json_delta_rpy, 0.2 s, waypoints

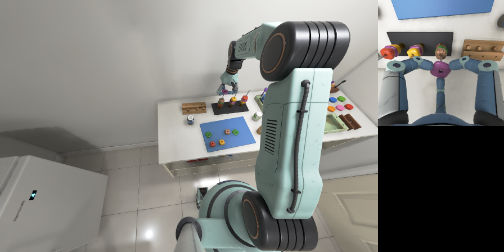R 589 0 165, 1 0 -100, 37 93 0, 34, tips 0 -25 132, 22 12 132, -22 12 132. Base. Camera 35 211 731, 49 0 -87, 1 -100 0

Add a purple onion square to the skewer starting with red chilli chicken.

{"arm": {"position": {"x": 0.0, "y": 0.0, "z": -11.0}, "grip": 0.14, "thumb": {"thumb_x": 0.0, "thumb_y": 2.0, "thumb_z": -0.9}, "index": {"index_x": -3.5, "index_y": -1.0, "index_z": -1.0}, "middle": {"middle_x": 4.3, "middle_y": -1.7, "middle_z": -1.3}}}
